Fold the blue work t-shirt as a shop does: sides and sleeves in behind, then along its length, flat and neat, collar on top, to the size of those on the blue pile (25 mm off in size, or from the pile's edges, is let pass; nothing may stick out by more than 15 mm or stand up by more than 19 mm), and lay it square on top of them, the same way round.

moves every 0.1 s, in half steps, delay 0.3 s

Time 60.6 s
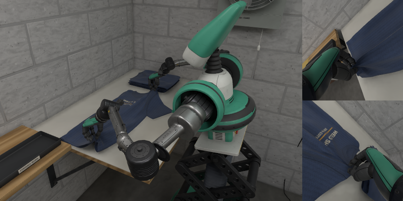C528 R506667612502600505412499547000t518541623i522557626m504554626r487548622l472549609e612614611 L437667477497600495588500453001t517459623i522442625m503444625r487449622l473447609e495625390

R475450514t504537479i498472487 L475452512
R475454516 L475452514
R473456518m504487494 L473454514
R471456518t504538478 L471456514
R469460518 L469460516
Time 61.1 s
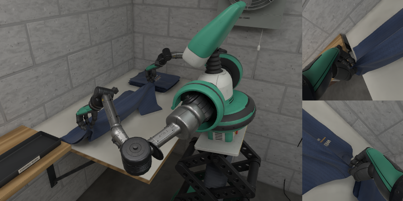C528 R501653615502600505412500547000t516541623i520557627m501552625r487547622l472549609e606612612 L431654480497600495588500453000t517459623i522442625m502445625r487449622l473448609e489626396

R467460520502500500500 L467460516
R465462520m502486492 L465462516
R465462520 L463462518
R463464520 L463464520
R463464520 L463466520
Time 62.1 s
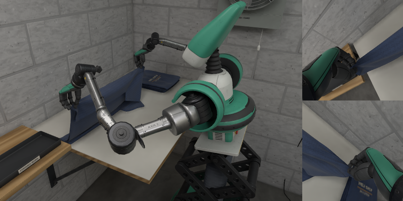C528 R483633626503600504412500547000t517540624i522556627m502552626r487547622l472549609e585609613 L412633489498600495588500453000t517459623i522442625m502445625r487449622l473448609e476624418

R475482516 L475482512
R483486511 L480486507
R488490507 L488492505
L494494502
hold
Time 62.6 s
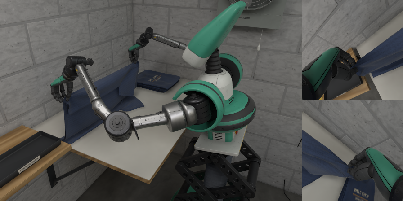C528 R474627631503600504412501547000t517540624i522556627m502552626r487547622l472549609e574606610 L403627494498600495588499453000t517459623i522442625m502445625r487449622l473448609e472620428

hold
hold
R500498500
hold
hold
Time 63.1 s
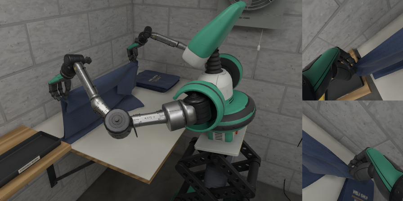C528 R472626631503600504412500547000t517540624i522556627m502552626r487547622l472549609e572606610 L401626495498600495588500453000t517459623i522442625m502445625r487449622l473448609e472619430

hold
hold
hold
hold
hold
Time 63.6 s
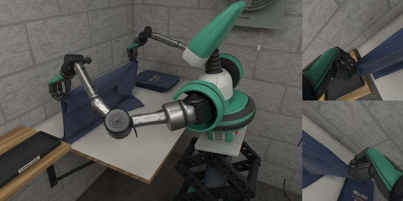C528 R472626631502600505412500547000t517540624i522556627m502552626r487547622l472549609e572606610 L401626495498600495588500453000t517459623i522442625m502445625r487449622l473448609e472619430

hold
hold
hold
hold
hold
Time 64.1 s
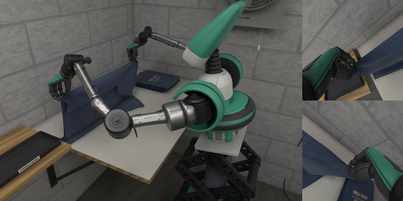C528 R472626631502600505412500547000t517540624i522556627m502552626r487547622l472549609e572606610 L401626495498600495588500453000t517459623i522442625m502445625r487449622l473448609e472619430

hold
hold
R494500504 L494502504
R485502509 L484504507
R477504513 L475504512
R471506516502500500500 L471504516e495484524
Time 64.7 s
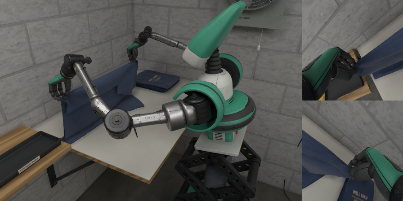C528 R472626631502600505412500547000t517540624i522556627m502552626r487547622l472549609e572606610 L401626495498600495588500453000t517459623i522442625m502445625r487449622l473448609e472619430

R469506518 L469506516
R469504518 L469506516
R469506518 L469506514
R469506518 L469504514
R475504516 L475504514
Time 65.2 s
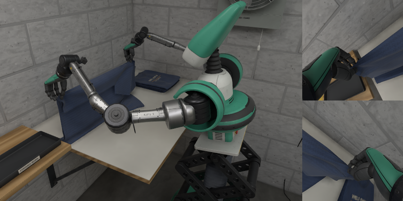C528 R465627635503600505412500547000t517540624i522556627m502552626r487547622l472549609e565605607 L395627498498600495588500453000t517459623i522442625m502445625r487449622l473448609e471616436

R483502511 L483504509
L490500503
R498498500
hold
hold
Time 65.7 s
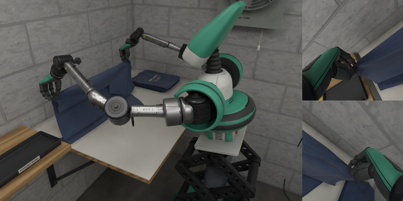C528 R458629639503600505412500547000t517540624i522556627m502552626r487547622l472549609e556604602 L387629502498600495588499453000t517459623i522442625m502445625r487449622l473448609e470613444

hold
hold
hold
hold
hold
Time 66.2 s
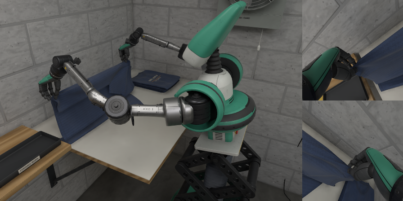C528 R458629639503600505412500547000t517540624i522556627m502552626r487547622l472549609e556603602 L387629502498600496588500453000t517459623i522442625m502445625r487449622l473448609e470613444

hold
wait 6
R506498498 L506498498
R514498493 L512498493
R523500489 L521500489
R531500484 L531500484
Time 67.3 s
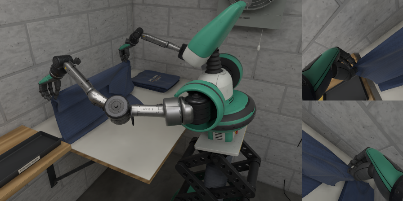C528 R458629639503600505412500547000t517540624i522556627m502552626r487547622l472549609e556603602 L387629502498600496588500453000t517459623i522442625m502445625r487449622l473448609e470613444

R537500480 L537500480
R541502479 L539500478
R541504479 L541504477500500500500
R541508479 L539508480
R539516480500500502500 L537514480500500502500
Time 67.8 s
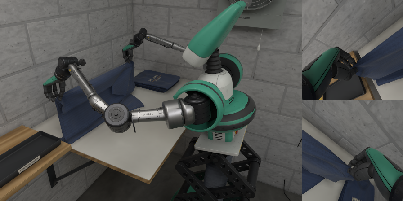C528 R465629635502600506412499547000t517540624i522556627m502552626r487547622l472549609e564605606 L394629498497600496588500453000t517459623i522442625m502445625r487449622l473448609e471617437

R537526480500500504500 L537524480502500502500
R537530480 L537530482502500502500
R535530480500500502500 L535530482502500502500e517514453
R535530482500500502500 L535528480
R537528482500500502500 L535528480
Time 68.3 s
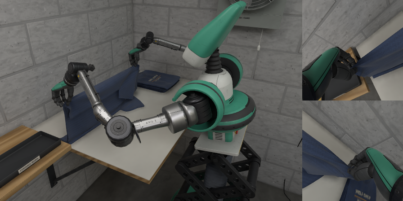C528 R475634630500600506412497547000t517540624i522556627m502552626r487547622l472549609e577609611 L404634493495600496588503453000t517459623i522442625m502445625r487449622l473448609e474623424

R537526482500500502500 L535526482502500500500
R535528482 L535526482502500502500
R533528482500500502500 L533526480
R533526482 L531526480
R531524484 L529524484500500502500
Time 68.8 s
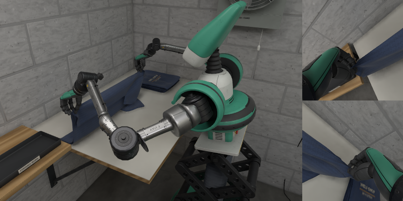C528 R484641625498600507412495547000t517540624i522556627m502552626r487547622l472549609e590612613 L413641488493600498588505453000t517459623i522442625m502445625r487449622l473448609e479627412

R527522486500500502500 L527522486
R519514491 L519516489
R512508493 L512508493
R506504496 L506504498502500500500
L500500498
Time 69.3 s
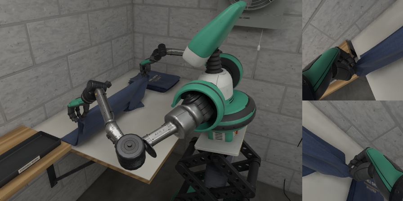C528 R492648621496600508412493547000t517540624i522556627m502552626r487547622l472549609e600613613 L421648484491600498588507453000t517459623i522442625m502445625r487449622l473448609e485628402

hold
hold
hold
hold
hold
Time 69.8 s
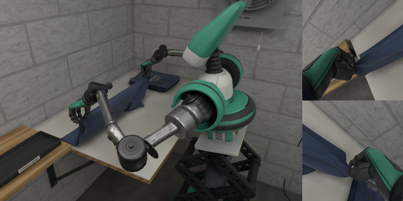C528 R493649620496600508412493547000t517540624i522556627m502552626r487547622l472549609e601613613 L422649483491600499588507454000t517459623i522442625m502445625r487449622l473448609e486628400

hold
L502500500
R504502498 L504502498
R510506495 L510506493
R518512493 L515512491
R523518489502500502500 L523518489500500502500
R527524486 L527522484
R531526484500500502500 L529524482502500502500
R531528484500500502500 L531528484
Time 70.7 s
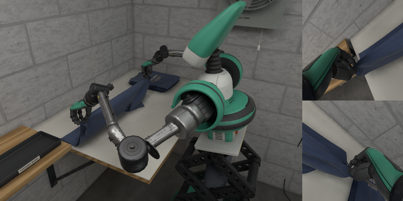C528 R495650620496600508412493547000t517540624i522556627m502552626r487547622l472549609e603613613 L424650482491600499588507454000t517459623i522442625m502445625r487449622l473448609e488627398

R531528482500500502500 L531530484
R529528484500500502500 L529530484500500502500
R529530484500500502500 L529530484
R529532484500500502500 L529532484502500502500
R529532484502500502500 L527532484502500502500
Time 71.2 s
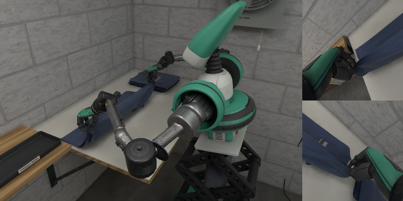C528 R503658616494599510412490547000t517541624i522556627m502552626r487547622l472549609e612613611 L432658478489599500588509454000t517459623i522442625m502445625r487449622l473448609e494623390

R527532484502500502500 L527532486502500502500
R525534484500500502500i497472487 L527534486
R525534484500500502500 L525536486500500502500
R523534485 L525536488
R523536487500500502500 L525534490
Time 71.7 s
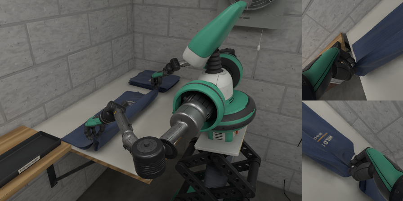C528 R510666611492599511412488547000t517541624i522556627m502552626r487547622l472549609e620612609 L439666474487599501588512454000t517459623i522442625m502445625r487449622l473448609e500617383

R519534485 L523534489500500500500
R517532487 L519532491
R515528489 L516530493i498523490
R512520493 L512522495
R508514496 L508512498t504464479r500501500
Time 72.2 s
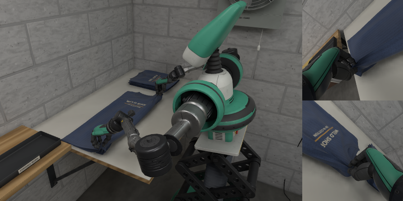C528 R516676608490599511413486547000t517540624i521556627m502552626r487547622l472549609e624611607 L446676472485599502588514454000t517459623i522442625m502445625r487449622l473448609e503612381

L504506498
hold
hold
hold
hold
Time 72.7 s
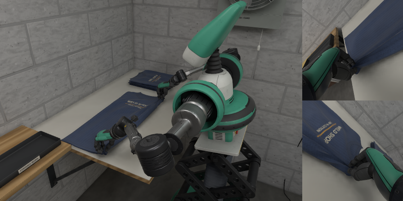C528 R519681606490599511413486547000t517540624i521556627m502552626r487547622l472549609e625611607 L449681470485599502588514454000t516458623i519442625m502445625r487450622l473448609e504612380

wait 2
R498496500 L498496500
R496492502 L496490502
R492484506 L490482505
R489476509 L486476505
R483470511 L482470507
R479464513 L477464509
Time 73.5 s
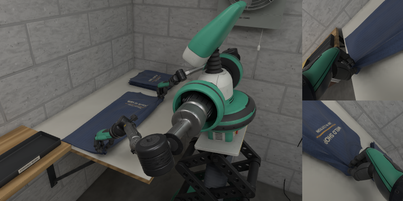C528 R518680606490599511413486547000t517540624i521556627m502552626r487547622l472549609e625611607 L448680471485599502588514454000t516458623i519442625m502445625r487450622l473448609e504612380

R475458518500500498500 L473460512
R473456520 L469456514500500498500
R469456520500500498500 L467454516
R467456520500500498500 L465454516498500498500
R465454520500500496500 L465454518498500498500
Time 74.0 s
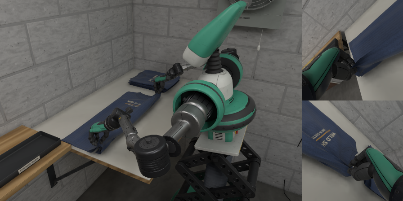C528 R513671610491599511413487547000t517540624i521556627m502552626r487547622l472549609e622611608 L442671473486599501588513454000t516458623i519441625m502445625r487450622l473448609e502614382

R465456522 L463456518
R463456522 L461456518500500498500e470524534
R463458522500500500500 L463458518
R461460522 L463458520
R461460520e462496508 L461460520
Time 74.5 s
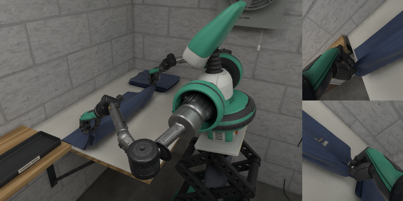C528 R503659615493599510412490547000t517540624i521556627m502552626r487547622l472549609e614613611 L432659478488599500588511454000t516458623i519441625m502445625r487450622l473448609e496622388

R461460520 L459460521
R459460523502500502500 L459462521500500502500
R459460523 L459460521500500504500
R461460522502500502500 L461462520
R461462522502500504500 L461462522502500504500
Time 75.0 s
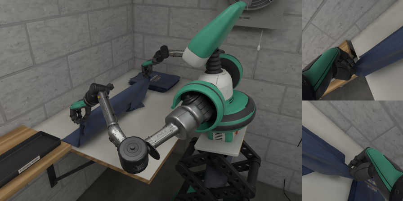C528 R493648621493599509412490547000t517540624i521556627m502552626r487547622l472549609e603613613 L422648483489599500588510454000t516458623i519441625m502445625r487450622l473448609e487628399

R459462523502500504500 L459462523
R459462523502500504500 L459462521500500504500e478486539
R459462521 L461462520500500504500
R461460520504500504500 L461460520502498504500
R463460520 L463460518502498504500
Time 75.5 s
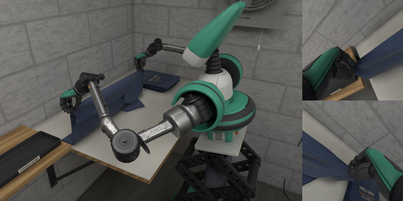C528 R482638627491599510412487546000t517540624i521556627m502552626r487547622l472549609e592612613 L411638490487599501588512453000t516458623i519441626m502445625r487450622l473448609e480629411

R463458522502502504500 L463458518502500506500
R463456520502502506500 L463458520
R463458520504500506500 L463460518502500504500
R465460520 L465460518502500506500
R467464518502500504500 L467464516
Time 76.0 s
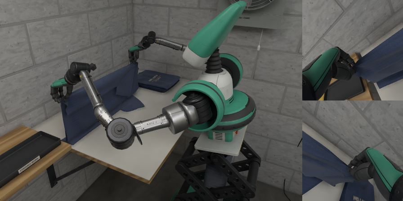C528 R471627632489599512413485546000t517540624i521556627m502552626r487547622l472549609e580609612 L400627495484599503587516454000t516458623i519441626m502445625r487450622l473448609e475624422

R471468516502500504500 L471468514502500504500
R477474513504500504500 L475474512502500504500
R481478511 L481478511502498504500
R487484509502502502500 L486484507500498504500
R492488504 L492490502
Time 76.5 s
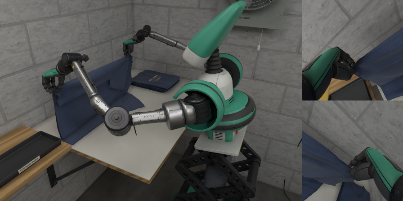C528 R462618637486598513413481546000t517540624i521556627m502552626r487547622l472549609e569605609 L391618500481598505587519454000t516458623i519441626m502445625r487450622l473448609e471618432

R498494502502500502500
L500496500
hold
hold
hold
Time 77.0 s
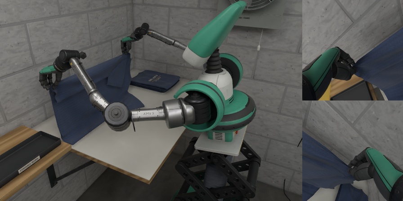C528 R459615639484598515413479546000t517540624i521556627m502552626r487547622l472549609e566603607 L388615501479598505587520454000t516458623i519441626m502445625r487450622l473448609e471615436

hold
hold
hold
hold
hold
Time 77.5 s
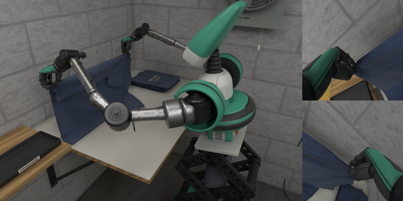C528 R459615639484598515413479546000t517540624i521556627m502552626r487547622l472549609e566604607 L388615501479598505587520454000t516458623i519441626m502445625r487450622l473448609e471615436

hold
hold
hold
hold
R496500502 L496502502
R490504507 L490504505
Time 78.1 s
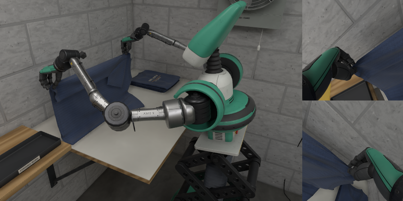C528 R459615639484598515413479546000t517540624i521556627m502552626r487547622l472549609e566604607 L388615501479598505587520454000t516458623i519441626m502445625r487450622l473448609e471615436

R485508509500500502500 L484508507502500502500
R479512511 L479512509
R479516511502500502500 L477518511500500504500
R479520511502500504500 L479520511500500504500
R487522509 L486522507502500504500
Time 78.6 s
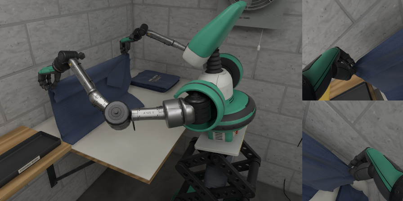C528 R456617640484598515414479546000t517540624i521556627m502552626r487547622l472549609e564604606 L385617503479598506586521455000t516458623i519441626m502445625r487450622l473448609e471615438

R494522504502500502500 L494522504
R504524498 L504524498500500500500
R512526493500500500500 L512526493500500498500
R519526491498500498500 L519526489498500496500
R525528488498500496500 L523526487
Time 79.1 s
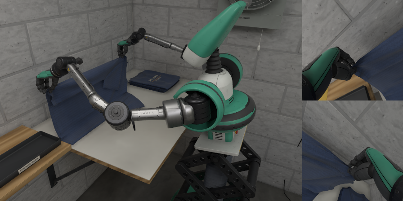C528 R452623642482597516414477545000t517540624i521556627m502552626r487547622l472549609e561606605 L381623505477597506586524454000t516458623i519441626m502445625r487450622l473448609e471617440

R527524486498500496500 L525524486500500496500
R527522486498500496500 L525522484e506512468
R527520486 L525520484498500496500
R527518486498500498500 L527518484
R527520486498500496500 L527518486
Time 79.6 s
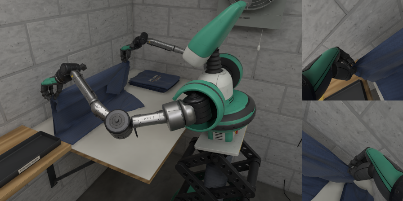C528 R458630639484598515413479545000t517540624i521556627m502552626r487547622l472549609e567609608 L387630502479598505586521454000t516458623i519441626m502445625r487450622l473448609e472622434

R527518484498500496500 L527518484498500496500
R529518484 L527518484
R529518486498500498500 L527516484
R527518486498500496500 L527518486500500498500
R527518486 L525518486500500496500
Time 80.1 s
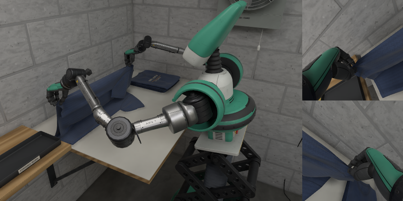C528 R465635635486598514413481546000t517540624i521556627m502552626r487547622l472549609e575611610 L394635498481598504587518454000t516458623i519441626m502445625r487450622l473448609e474626426

R527520486498500498500 L525520484
R525520486498500498500 L525520484
R525520486 L525520486498500498500
R527520486500500498500 L525520486
R525520486498500498500 L525518486
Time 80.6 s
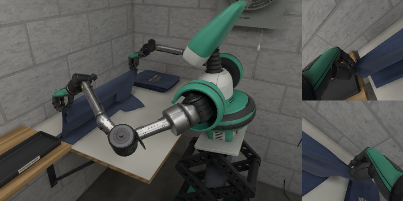C528 R472641632488598512413483546000t517540624i521556627m502552626r487547622l472549609e583613612 L401641494483598503587517454000t516458623i519441626m502445625r487450622l473448609e477629419

R523518489498500498500 L523516487500500498500
R521516489 L521516489500500496500
R519514491500500498500 L517514491
R514510495 L512510493
R508506498 L508506496
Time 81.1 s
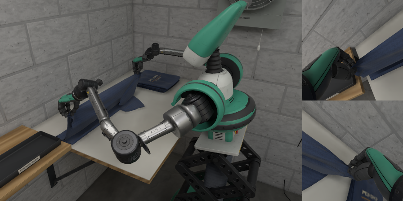C528 R479646628489599512413485546000t517540624i521556627m502552626r487547622l472549609e589614613 L408646491484599503587515454000t516458623i519441626m502445625r487450622l473448609e480631412

hold
hold
hold
hold
hold
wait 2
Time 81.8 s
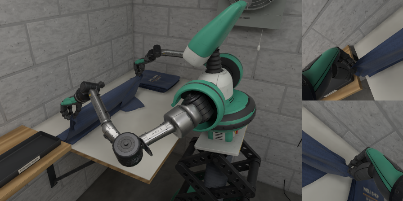C528 R481648627490599512413485546000t517540624i521556627m502552626r487547622l472549609e592615613 L410648490485599502587514453000t516458623i519441626m502445625r487450622l473448609e482631409

R506502498 L504502496
R510506493 L510506493
R517512491 L517512489
R525518488 L525518486
R531524484498500498500 L529522484
R533526482 L531526482
R533528482 L533528482
R533530484 L533530482
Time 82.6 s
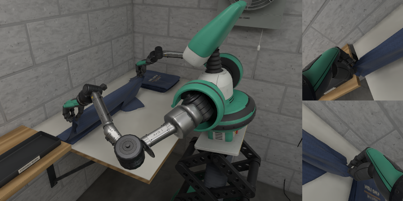C528 R484651625490599512413485546000t517540624i521556627m502552626r487547622l472549609e596615613 L414651488485599502587514454000t516458623i519441626m502445625r487450622l473448609e484632406

R533532484 L533530482e520484467
R533532482 L533532482
R531532482500500502500 L531532482
R529532484 L531532484
R529534484 L531534484500498500500
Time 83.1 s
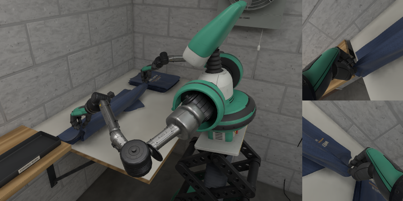C528 R493659621490599512413486546000t517541624i521556627m502552626r487547622l472549609e605615612 L422659483485599502587515453000t516458623i519441626m502445625r487450622l473448609e490630396

R529534484500500500500 L529536484
R529536482 L527536486500500500500
R527536482500500502500 L527536486
R525536484 L527536486502500502500
R523536485 L525536488
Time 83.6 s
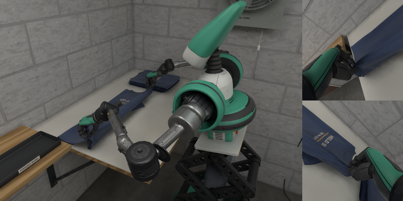C528 R501668616489599512413485546000t517541624i521556627m502552626r487547622l472549609e612615611 L431668479484599502588515454000t516458623i519441626m502445625r487450622l473448609e496626389

R519534485500500502500 L523534491
R517530489 L519530491500500502500i501524489
R513522491 L514522493
R508512494 L510514495
R504506498 L504506500
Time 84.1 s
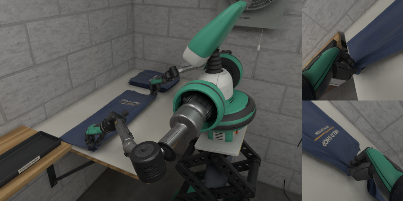C528 R507678612488598512413483546000t517541624i521556627m502552626r487547622l472549609e617615610 L437678476483599503587517454000t516458623i519441626m502445625r487450622l473448609e500622385

hold
L500500500
hold
hold
hold
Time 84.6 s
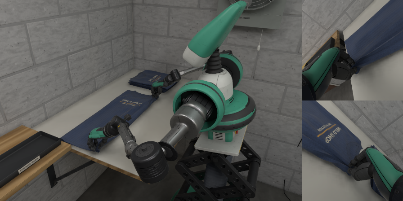C528 R509681611487598513413483546000t517541624i521556627m502552626r487547622l472549609e618615609 L439681475482598503587517454000t516458623i519441626m502445625r487450622l473448609e500622384

R504500498t503533482i498476489m503490494r500503501l499503501 L504500498500500498500t504469483i501520491m502509495r500497501l499498501
R508500496500500498500t500511494i500497497m501505498r499512501l497513502 L508500496498500496500t501491495i502504497m502496499r500491501l498489502
R510498495498500496500t498484501i500518500m501520500r499530502l497526501 L508498496498500496500t499518501i502485500m501483500r499474501l498479501
R508498496498500494500t498472501i500520499m500522500r500528501l501525500 L508498496498500496500t498529502i500479500m501479500r500472499l500476500
R508498496498500494500t498468501i499522498m501518499r501518499l503521498 L508498496498500496500t498533502i500477500m501479500
R508498496498500496500t499482500i500513498m500512499r501509498 L508498496498500496500t499518501i500489500m501489500l501489499
R508498496498500496500t500495500i500506500l501506499 L508498496498500496500t500505500i500497500l501494499
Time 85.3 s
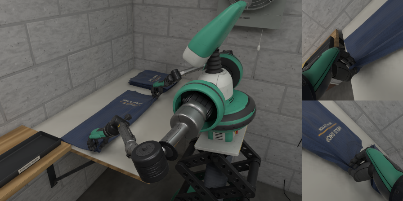C528 R511681610489599512413485546013t516536623i521564627m504564626r486566624l469567611e618615609 L441681475485599502587515454014t516464623i521435625m503435625r487434623l470433611e501621384

R508500496498500496500i500501500 L508500496498500496500t500499500
R508500496498500496500t500501500 L508500498498500496500i500501500
R508498496498500496500i500499500 L510500497498500494500i500501500
R508498496498500496500 L508498496
R508498496498500496500 L508498496498500496500
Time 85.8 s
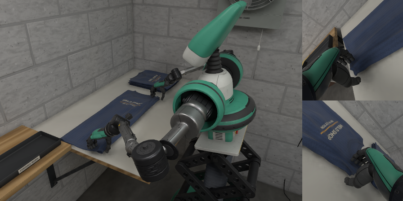C528 R513681609493599510412490547053t515513624i521581625m504580625r487581622l472583609e619614609 L443681473488599500588511454053t515487625i521419625m504419625r487419621l472417610e501619383

R508500496498500496500 L508500496498500496500
R508500496498500496500 L508500496498500496500
R510500495498500496500 L508500496498500494500
R508498498498500496500 L508498496
R504498498
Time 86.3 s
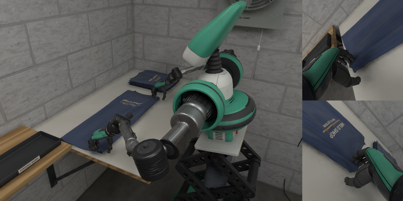C528 R515681607497600507412494547052t515513624i521580625m504580625r487581622l472583609e620613609 L445681472492600498588506453053t515487625i521420625m504419625r487419621l472417609e501618383

R502498500500500498500
R500500500
R500500500
hold
hold
